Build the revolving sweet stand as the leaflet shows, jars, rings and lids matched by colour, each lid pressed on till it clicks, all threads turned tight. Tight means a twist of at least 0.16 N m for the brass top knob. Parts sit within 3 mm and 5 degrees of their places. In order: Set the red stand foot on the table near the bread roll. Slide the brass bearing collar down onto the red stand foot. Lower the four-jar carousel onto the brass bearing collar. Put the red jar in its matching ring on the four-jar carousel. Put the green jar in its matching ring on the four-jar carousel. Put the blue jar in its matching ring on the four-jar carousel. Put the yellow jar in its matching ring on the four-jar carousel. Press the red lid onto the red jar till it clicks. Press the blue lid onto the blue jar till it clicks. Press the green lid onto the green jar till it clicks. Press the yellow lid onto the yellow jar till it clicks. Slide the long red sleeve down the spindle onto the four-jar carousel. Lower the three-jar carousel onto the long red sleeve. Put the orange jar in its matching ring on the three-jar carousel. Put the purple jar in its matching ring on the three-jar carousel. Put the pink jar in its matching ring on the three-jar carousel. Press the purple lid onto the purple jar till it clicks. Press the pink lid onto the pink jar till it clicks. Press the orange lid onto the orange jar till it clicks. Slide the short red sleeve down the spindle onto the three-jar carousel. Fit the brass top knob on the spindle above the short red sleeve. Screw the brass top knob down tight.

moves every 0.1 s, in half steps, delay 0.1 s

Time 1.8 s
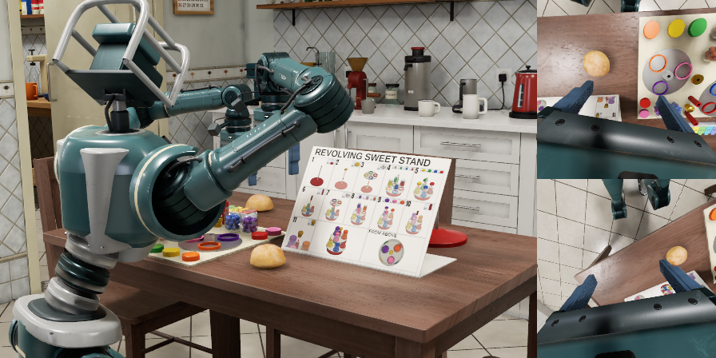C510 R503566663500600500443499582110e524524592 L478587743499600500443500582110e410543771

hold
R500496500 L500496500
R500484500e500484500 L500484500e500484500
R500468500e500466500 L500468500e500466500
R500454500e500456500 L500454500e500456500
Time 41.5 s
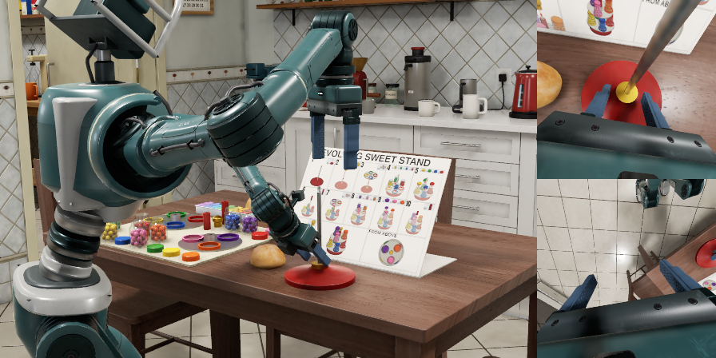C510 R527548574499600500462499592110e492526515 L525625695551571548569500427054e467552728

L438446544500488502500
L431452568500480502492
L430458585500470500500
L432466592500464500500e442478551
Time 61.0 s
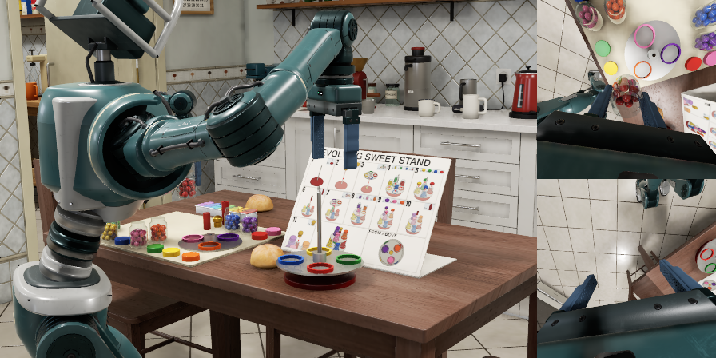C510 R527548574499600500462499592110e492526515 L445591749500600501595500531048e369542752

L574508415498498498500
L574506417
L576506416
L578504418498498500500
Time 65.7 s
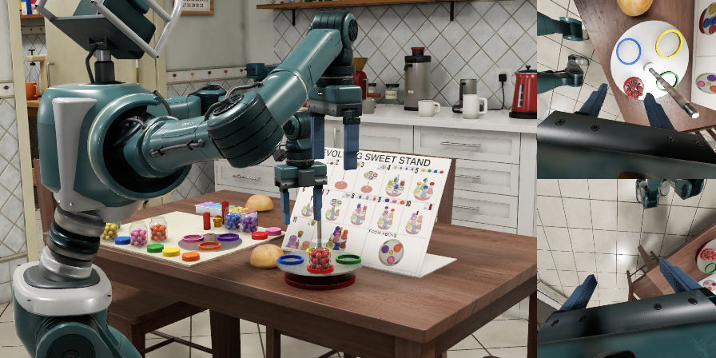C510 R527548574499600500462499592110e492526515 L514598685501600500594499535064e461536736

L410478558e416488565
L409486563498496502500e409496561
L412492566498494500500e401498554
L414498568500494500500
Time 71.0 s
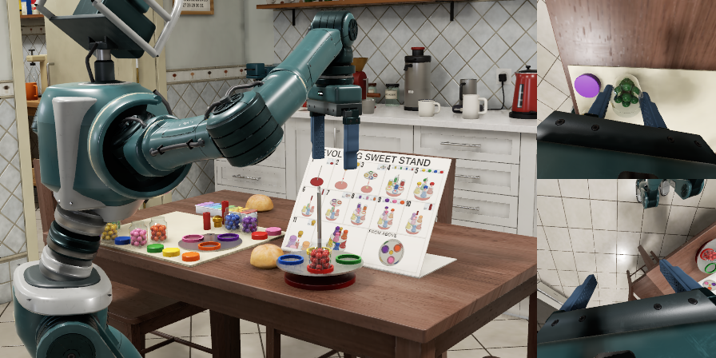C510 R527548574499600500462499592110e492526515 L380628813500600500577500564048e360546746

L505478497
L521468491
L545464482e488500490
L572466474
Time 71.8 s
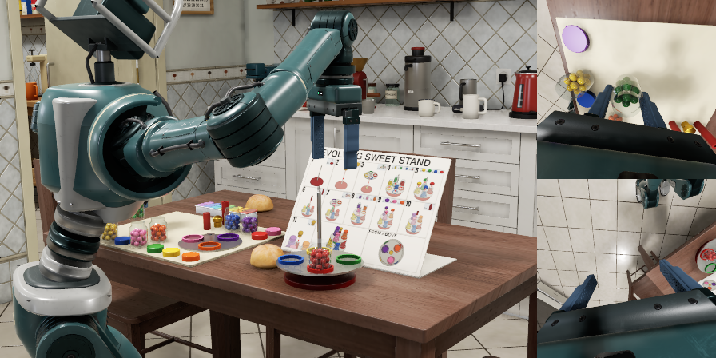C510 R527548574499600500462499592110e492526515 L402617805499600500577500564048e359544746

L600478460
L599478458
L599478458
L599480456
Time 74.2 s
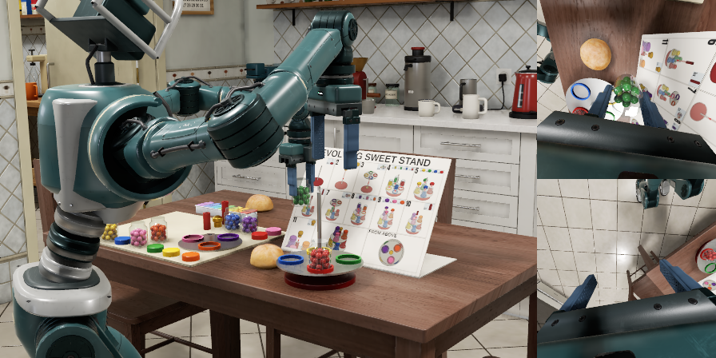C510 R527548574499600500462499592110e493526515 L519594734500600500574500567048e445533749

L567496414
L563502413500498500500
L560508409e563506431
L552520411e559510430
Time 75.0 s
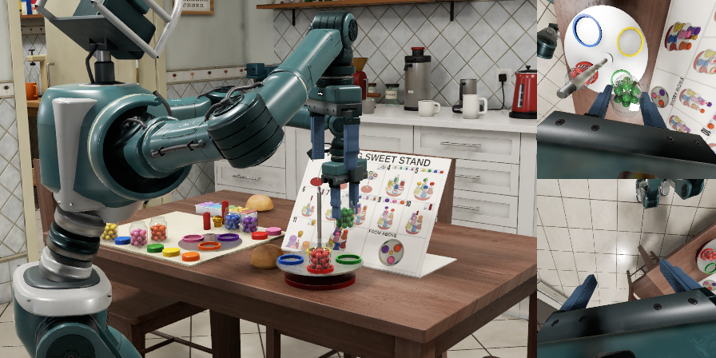C510 R527548574499600500462499592110e493526515 L543602698500600500573500569048e471537722

L505552485
L501532496
L502514500
hold
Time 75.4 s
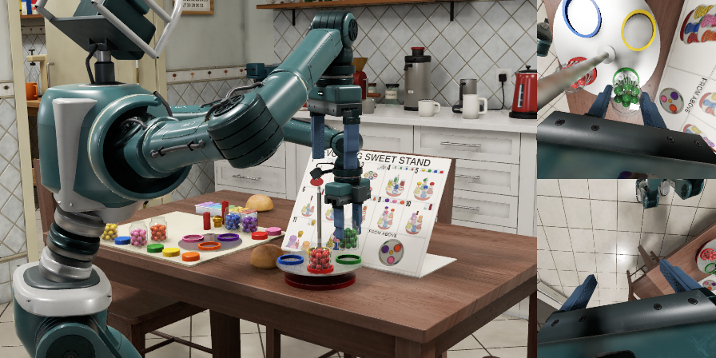C510 R527548574499600500462499592110e493526515 L544612695500600500573500569048e474543718

hold
L498498500
hold
hold
L500512498
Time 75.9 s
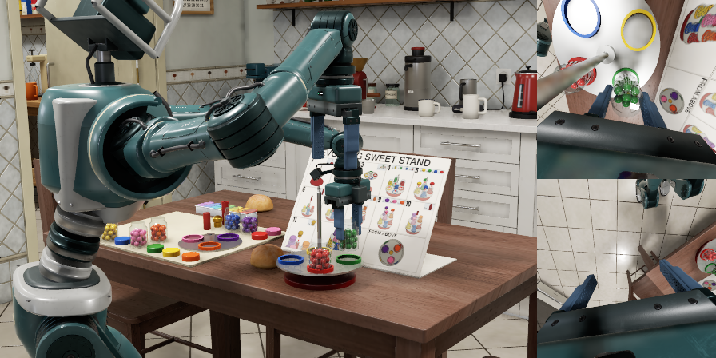C510 R527548574499600500462499592110e493526515 L544612695500600500573500569048e474543718

L500522498
L500526498
L500520498
L500518498
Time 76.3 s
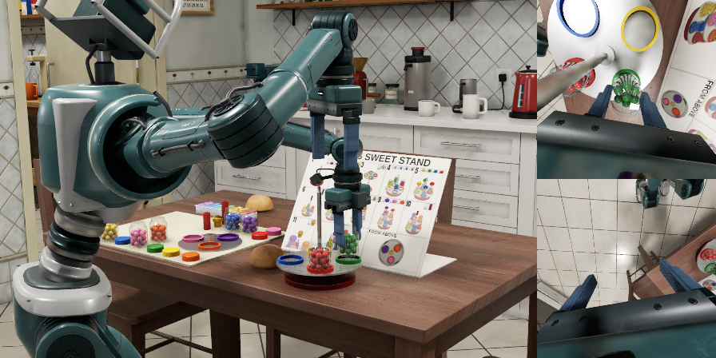C510 R527548574499600500462499592110e493526515 L544616695500600500573500569048e474545718

L500516500
L500510500
hold
hold
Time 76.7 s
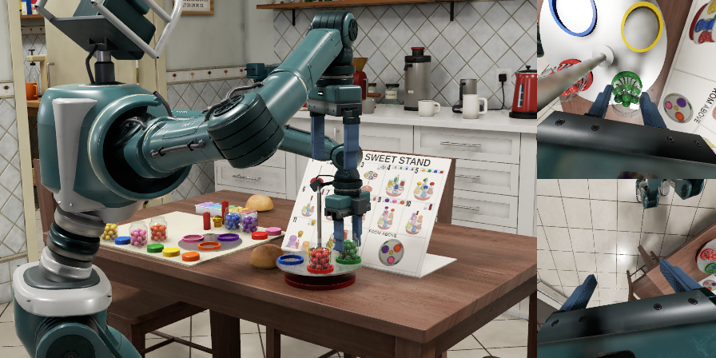C510 R527548574499600500462499592110e493526515 L544619695500600500573500569048e474547717

L500500500500500500516
hold
hold
hold
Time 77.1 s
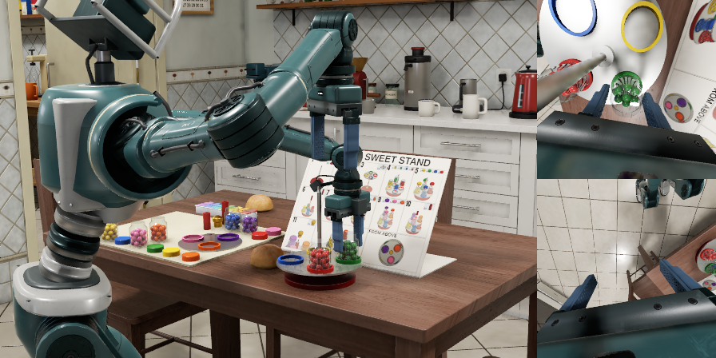C510 R527548574499600500462499592110e493526515 L544619695500600500573500569062e474547717

L500496500
L500480500
L500460500
L500448502e499466506
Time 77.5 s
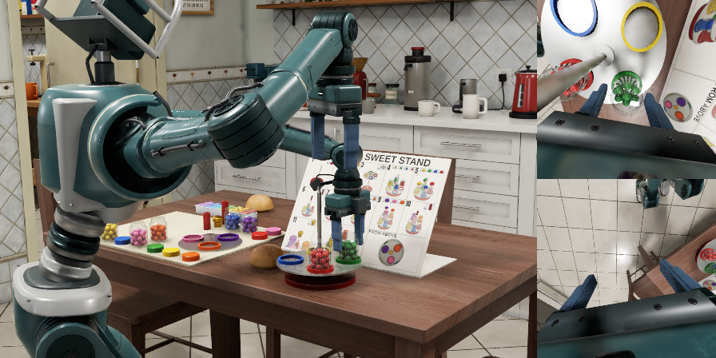C510 R527548574499600500462499592110e493526515 L544617695500600500573500569064e474547717

L502446508
L504456530
L505470554
L497482580
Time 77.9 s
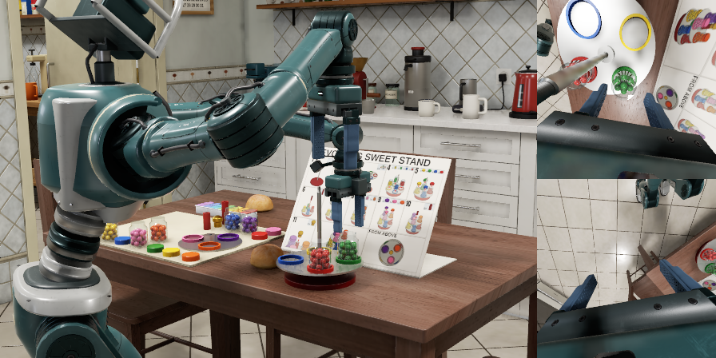C510 R527548574499600500462499592110e493526515 L544607697500600500573500568064e473540719

L484484596
L467490601e458488562
L454494602500502500500e451488568
L447498595e443494568
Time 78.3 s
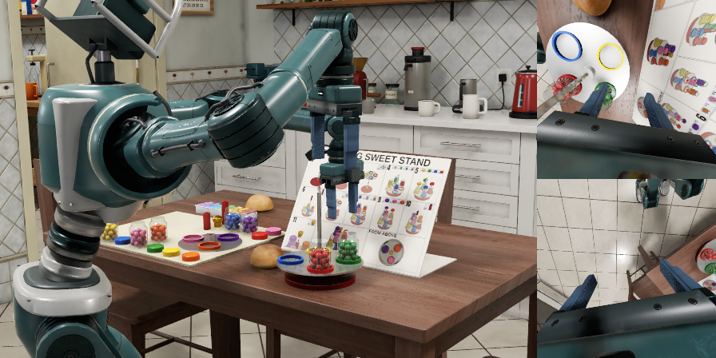C510 R527548574499600500462499592110e493526515 L541603716500600500573500569064e467539729

L440504591e442496564
L435506590502502502500
L433504586
L430506585500502500500
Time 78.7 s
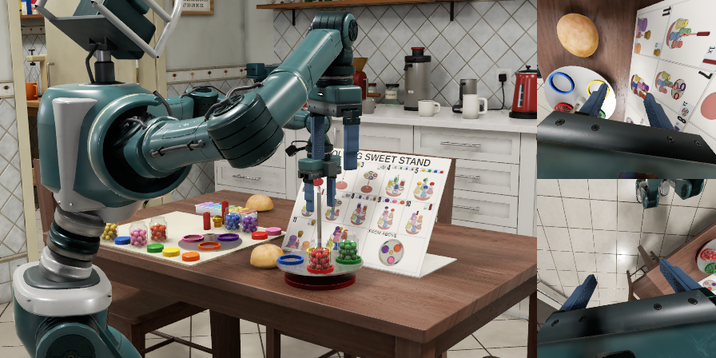C510 R527548574499600500462499592110e493526515 L528604736500600500574500567064e454538743

L426508585
L425510581e429498540
L425510581500502502500e433496533
L427512579
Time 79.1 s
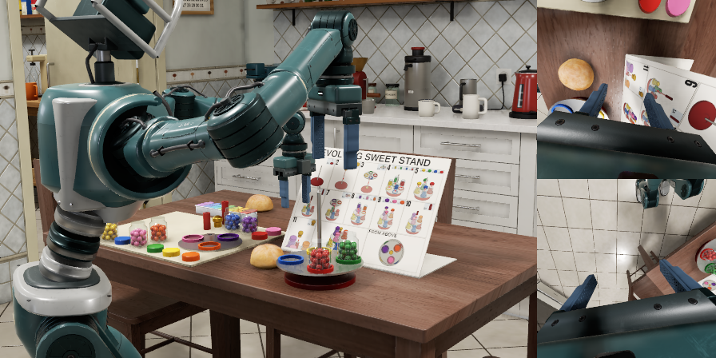C510 R527548574499600500462499592110e493526515 L512605754500600500574500567064e438538753

L425514581500502500500
L425512581500502500500
L427512581
L427512581
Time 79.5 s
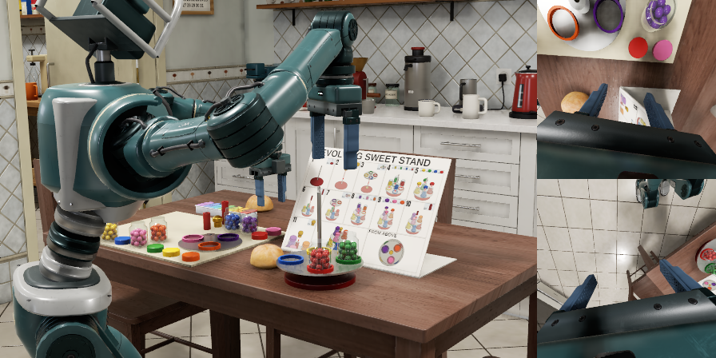C510 R527548574499600500462499592110e493526515 L496608771500600500576500565064e424539758

L428514583500502500500e453504510
L431514587e463502508
L435514586e472502504
L440512584502502502500
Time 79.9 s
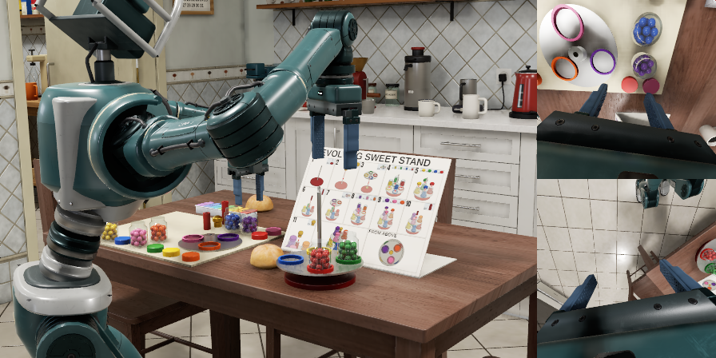C510 R527548574499600500462499592110e493526515 L481611789500600499576500565064e413540760

L448510581
L464508563
L481506543
L492502522
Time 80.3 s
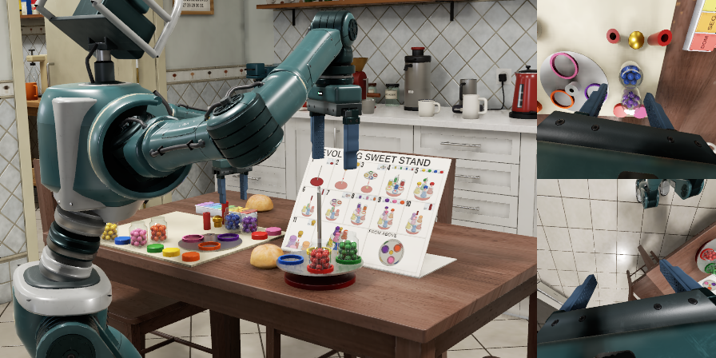C510 R527548574499600500462499592110e493526515 L469613805500600500577500564064e412542760

hold
hold
hold
L502522500
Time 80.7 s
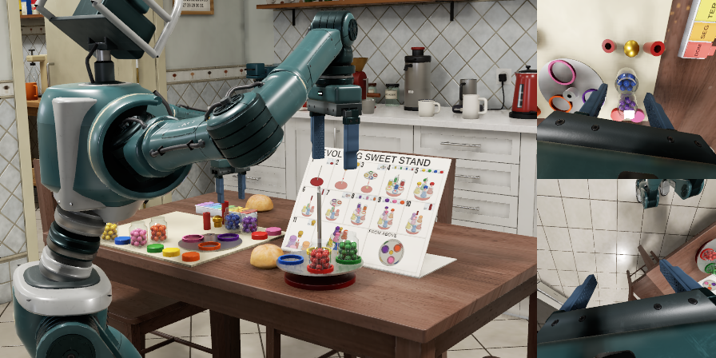C510 R527548574499600500462499592110e493526515 L469613808500600500577500564064e413543760

L502544500
L502556500
L502556500
L500548500
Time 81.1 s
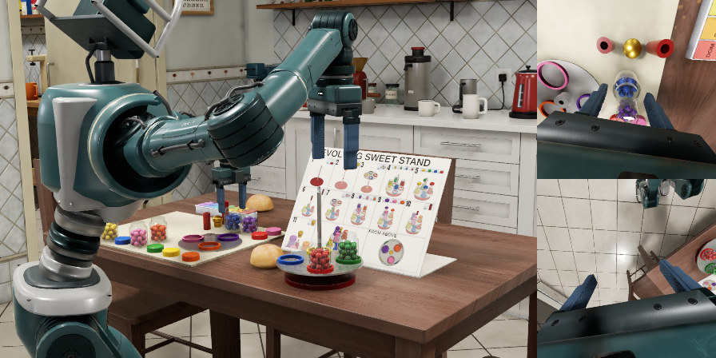C510 R527548574499600500462499592110e493526515 L469622808500600500577500564064e415546760

L500534498
L498516500
L500504500
hold
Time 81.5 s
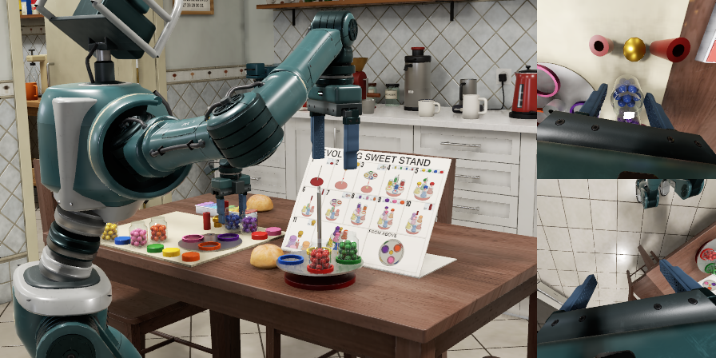C510 R527548574499600500462499592110e493526515 L469628808500600500577500564064e417549759

L500500500500500500475
hold
hold
hold
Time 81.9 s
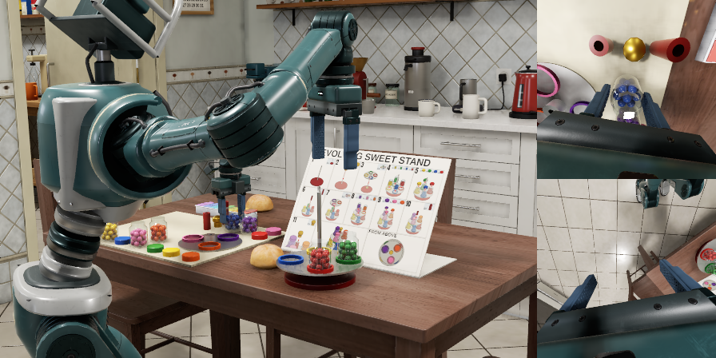C510 R527548574499600500462499592110e493526515 L469628808500600500577500564051e417549759

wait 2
L500498500
L499484496
L496470491
L487462468e455468510
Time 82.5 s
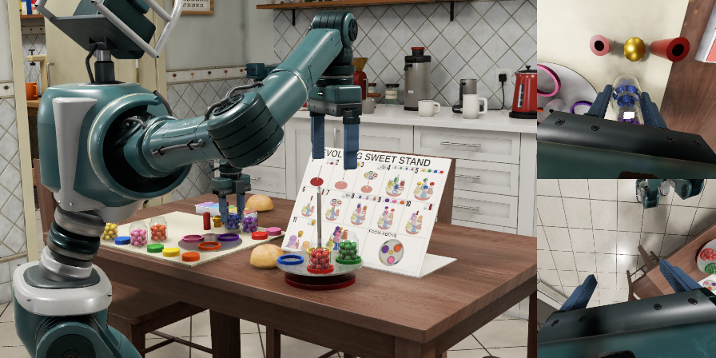C510 R527548574499600500462499592110e493526515 L469627807500600500577500564049e416549759

L478460445
L475462422
L478466407
L490472398498498500500
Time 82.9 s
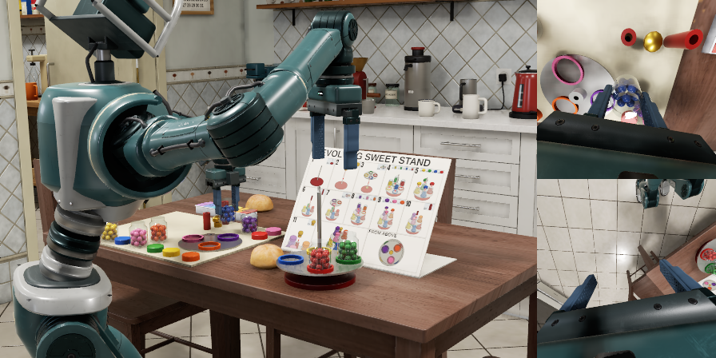C510 R527548574499600500462499592110e493526515 L465619797500600501577500564049e403542761

L500480394
L514486393
L522490395498498498500
L533494395
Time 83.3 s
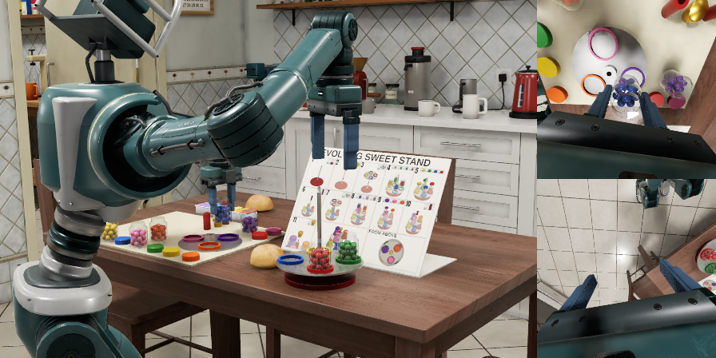C510 R527548574499600500462499592110e493526515 L465614775500600501576500565049e394541760

L539496397498498500500
L546498402e554494505
L549500404e562492503
L553498405e572496501
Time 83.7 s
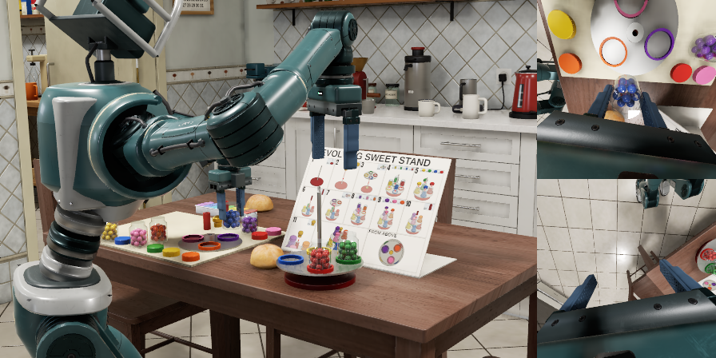C510 R527548574499600500462499592110e492526515 L473614753500600500575500566049e401541761

L554500407498498500500e577500496
L556498408e582498491
L556498410500498498500
L558498410500498498500
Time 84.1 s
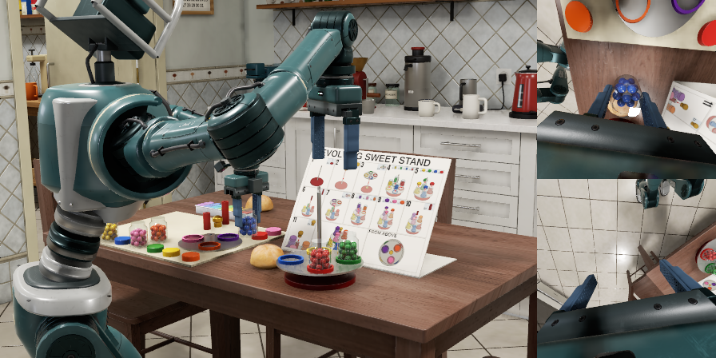C510 R527548574499600500462499592110e493526515 L485613733500600500575500567049e417540760

L559498412
L560496409498498500500e593498466
L559494412
L555494414500498500500
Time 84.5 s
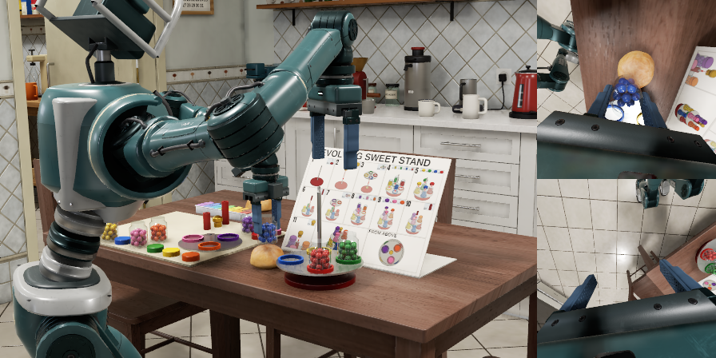C510 R527548574499600500462499592110e493526515 L497613714500600500574500568049e437541754

L551494422
L538496441
L525498462
L510498481
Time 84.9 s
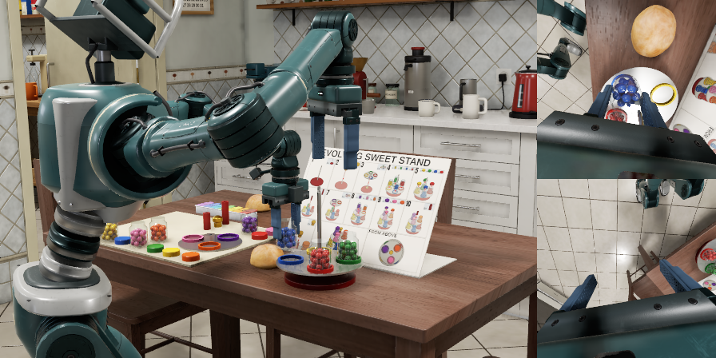C510 R527548574499600500462499592110e493526515 L508612698499600500573500568049e452542744

hold
hold
L500500502
L500502502
L500514502
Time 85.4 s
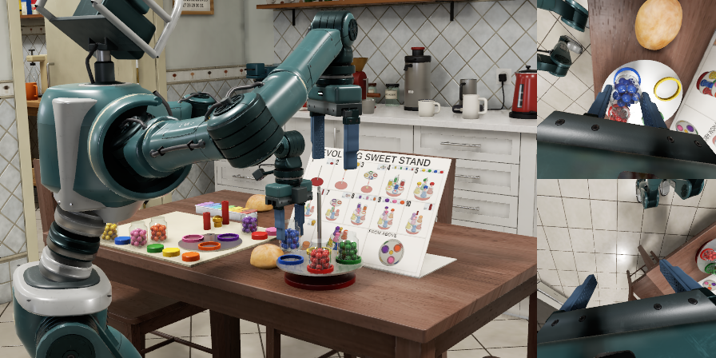C510 R527548574499600500462499592110e493526515 L510612696500600500573500568049e454542743

L500524502
L500526502
L500524500e503504497
L500520500
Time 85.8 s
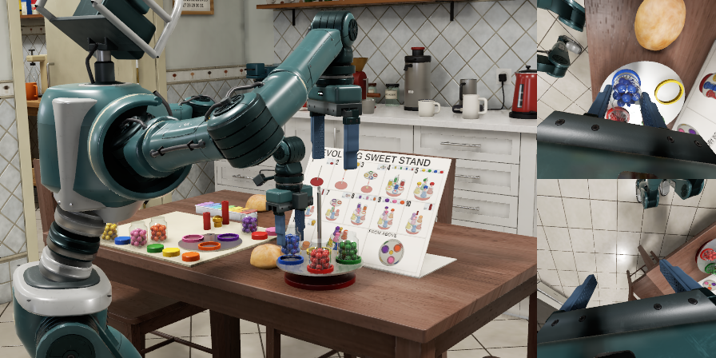C510 R527548574499600500462499592110e493526515 L510616696500600500573500568049e454544743

L500516500
L500512500
hold
hold
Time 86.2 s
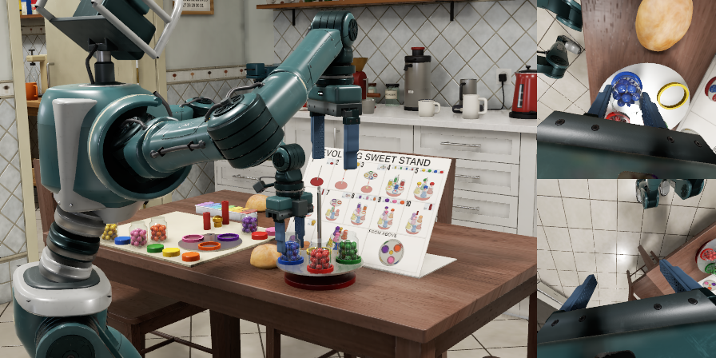C510 R527548574499600500462499592110e493526515 L510619696500600500573500568049e455545742

hold
L500502500500500500515
hold
hold
hold
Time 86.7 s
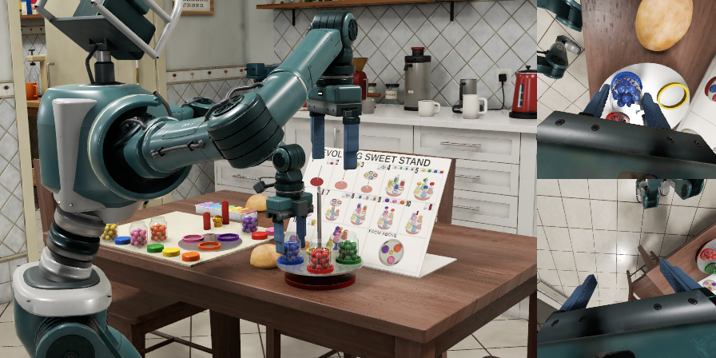C510 R527548574499600500462499592110e493526515 L510620696500600500573500568061e455545742

L500496502
L498484502
L495472505
L478468519
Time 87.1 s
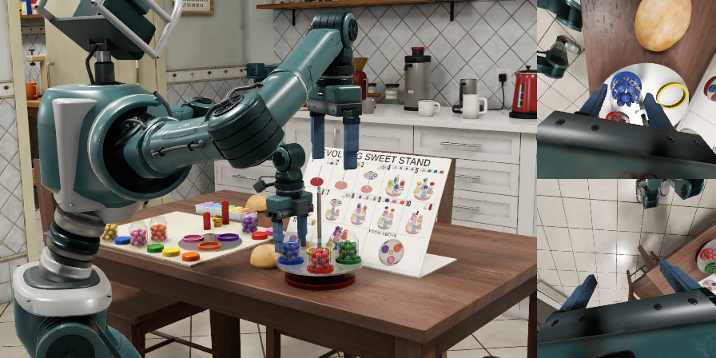C510 R527548574499600500462499592110e493526515 L510618696500600500573500568064e454544742

L457474536
L434478553
L419480562
L412484566e396486551
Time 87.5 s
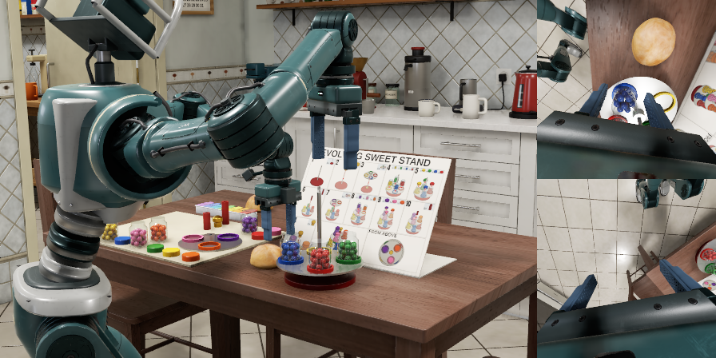C510 R527548574499600500462499592110e493526515 L501612703500600500573500568064e445541749

L410490568e394488541
L410494566e389496534
L410496564500502500500e381502526
L410496566e376502514
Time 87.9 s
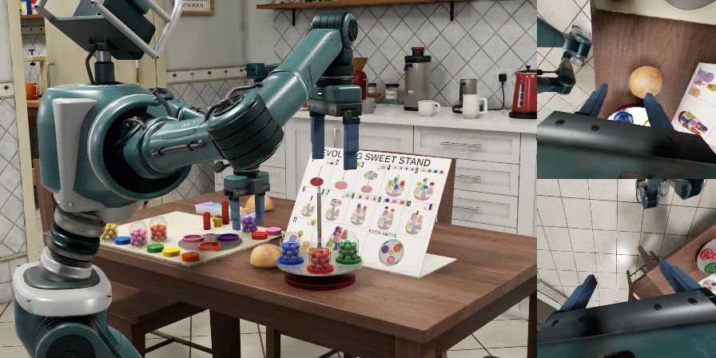C510 R527548574499600500462499592110e493526515 L482610717500600500573500568064e422539759

L410500566500502502500e378504504
L410502564
L408502565500502502500
L408504565
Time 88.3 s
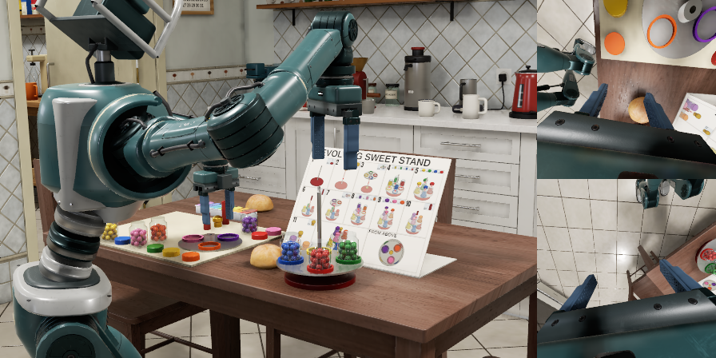C510 R527548574499600500462499592110e493526515 L462610731500600500574500567064e394540760

L408504565
L408506565502502500500
L408506565
L408506565500502502500e408510442
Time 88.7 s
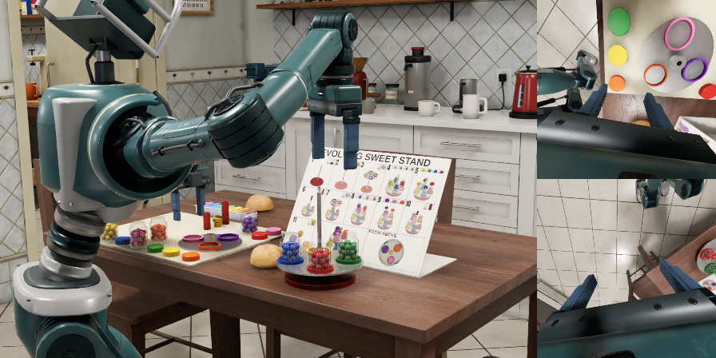C510 R527548574499600500462499592110e493526515 L442610745501600500575500566064e369542752

L408506565
L410506564
L408506565502502502500
L408506565e452504449
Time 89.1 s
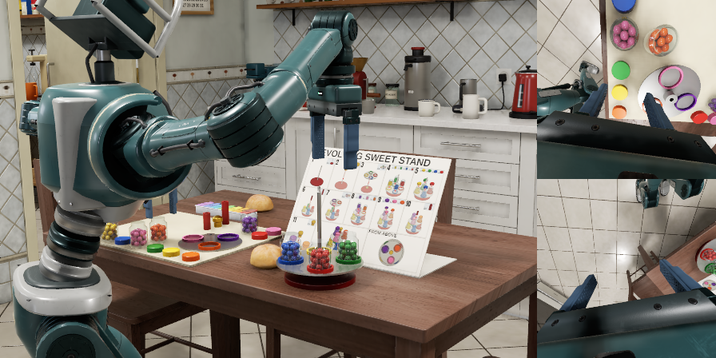C510 R527548574499600500462499592110e493526515 L422612758500600499576500565064e351543739

L408504565e462506455
L410504564500502500500e469504462
L410504564
L415502563
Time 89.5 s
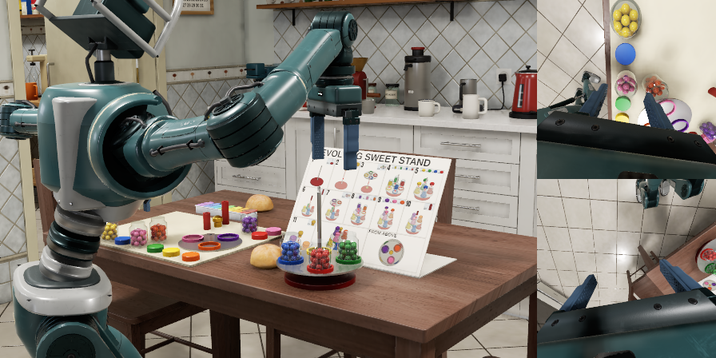C510 R527548574499600500462499592110e492526515 L402613772500600500576500565064e342544729

L420502558502502502500
L440502544
L459502529e497504497
L481500514e500506500
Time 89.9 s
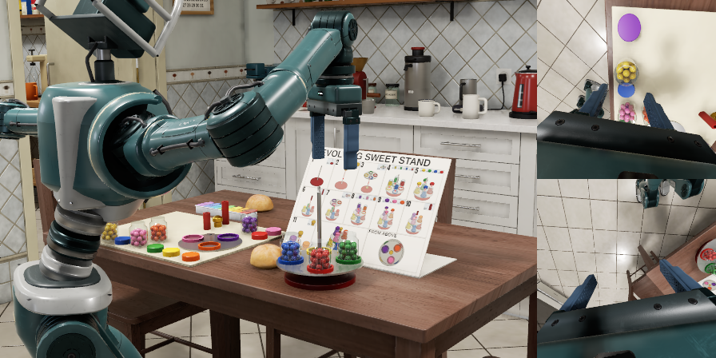C510 R527548574499600500462499592110e492526515 L386613783500600500577500564064e340543726

Le500502500
hold
hold
L500522502
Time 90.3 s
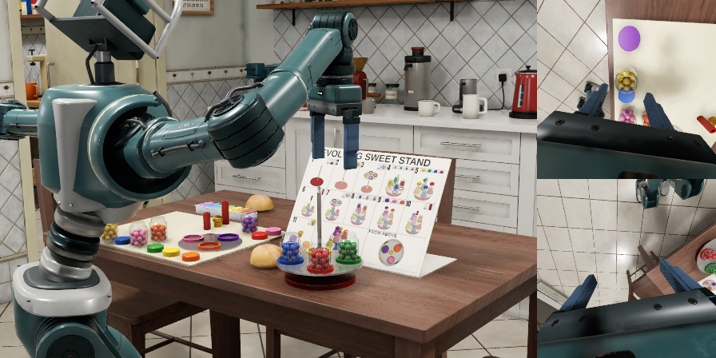C510 R527548574499600500462499592110e493526515 L383613785500600500577500564064e340544726

L498542502
L498554502
L498556500e508514510
L498546500e505516505
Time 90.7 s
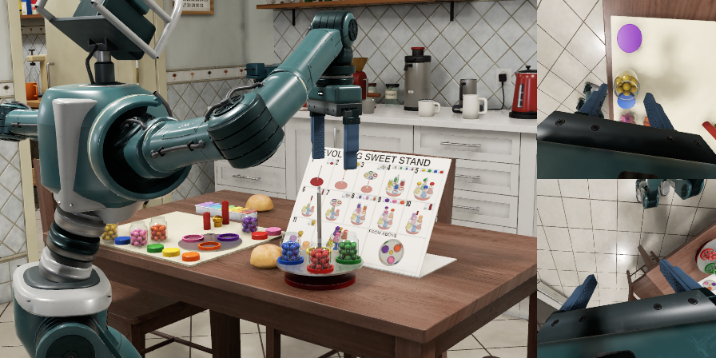C510 R527548574499600500462499592110e493526515 L383621785500600500577500564064e341544727

L500532500
L500518500
hold
hold
